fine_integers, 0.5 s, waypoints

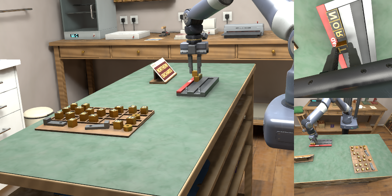R 540 -374 928, -1 0 -100, -100 -8 1, 23. Base. Camera 13 1096 1243, 45 -86 -26, -89 -45 -6
53997,-37362,92769,23073,-21231,-59,2304,0,0,0

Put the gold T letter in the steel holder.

53991,-37580,91621,23072,-21237,-49,5,-10,10,4
